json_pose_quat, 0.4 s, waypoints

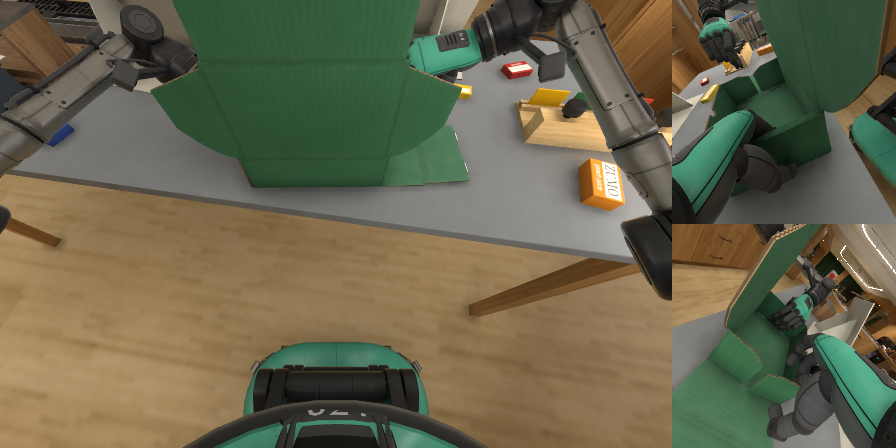R 573 -114 88, 6 29 -96, -5 96 28, 37, tips 15 11 112, 15 82 113, 7 44 74, -10 40 66, -21 39 60. L 534 154 25, -30 -15 -94, -1 99 -15, 7, tips 16 -33 124, 21 -56 126, 4 -56 124, -12 -58 121, -28 -56 110. Base. Head 0 47. Camera 189 0 394, 46 0 -89, 0 -100 0
{"right": {"position": [0.573, -0.114, 0.088], "rotation": [0.032, -0.022, 0.989, 0.144], "gripper": 0.037, "thumb": [0.015, 0.011, 0.112], "index": [0.015, 0.082, 0.113], "middle": [0.007, 0.044, 0.074], "ring": [-0.010, 0.040, 0.066], "little": [-0.021, 0.039, 0.060]}, "left": {"position": [0.534, 0.154, 0.025], "rotation": [0.153, -0.008, -0.985, 0.077], "gripper": 0.007, "thumb": [0.016, -0.033, 0.124], "index": [0.021, -0.056, 0.126], "middle": [0.004, -0.056, 0.124], "ring": [-0.012, -0.058, 0.121], "little": [-0.028, -0.056, 0.110]}, "base": [0.000, 0.000, 0.000], "head": [0.001, 0.819]}

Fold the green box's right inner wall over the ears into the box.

{"right": {"position": [0.558, -0.156, 0.096], "rotation": [0.016, -0.014, 0.993, 0.116], "index": [0.015, 0.083, 0.114], "little": [-0.021, 0.039, 0.059]}, "left": {"position": [0.532, 0.151, 0.027], "rotation": [0.161, 0.008, -0.986, 0.037], "gripper": 0.023, "thumb": [0.016, -0.024, 0.124], "index": [0.020, -0.068, 0.126], "middle": [0.004, -0.066, 0.125], "ring": [-0.012, -0.068, 0.121], "little": [-0.028, -0.067, 0.110]}, "head": [0.003, 0.818]}
